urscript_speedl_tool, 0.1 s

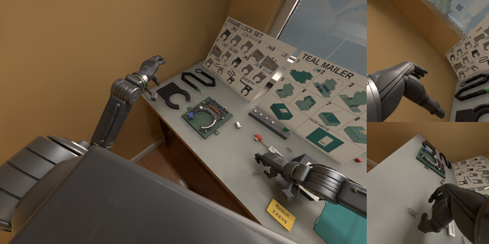R 310 547 134, 0 100 0, -38 0 93, 17, tips 14 19 91, 14 60 91, 5 37 63, -9 34 55, -18 33 50. L -96 368 485, 28 71 64, -28 70 -65, 81, tips 13 10 103, 18 -89 104, 3 -90 105, -11 -90 102, -24 -88 86. Base. Camera 1366, 0 84 54, 100 0 0

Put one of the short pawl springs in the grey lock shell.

speedl(in_tool([0.003, -0.015, 0.033, 0.00, 0.00, -0.13]), a=5) # right
rq_move(201) # right
set_thumb([0.000, 0.000, 0.000]) # right
set_index([0.000, 0.000, 0.000]) # right
set_middle([0.000, 0.000, 0.000]) # right
set_ring([0.000, 0.000, 0.000]) # right
set_little([0.000, 0.000, 0.000]) # right
speedl(in_tool([0.000, 0.000, 0.000, 0.00, 0.00, 0.00]), a=5) # left
rq_move(0) # left
set_thumb([0.000, 0.000, 0.000]) # left
set_index([0.000, 0.000, 0.000]) # left
set_middle([0.000, 0.000, 0.000]) # left
set_ring([0.000, 0.000, 0.000]) # left
set_little([0.000, 0.000, 0.000]) # left
set_base([0.000, 0.000, 0.00])
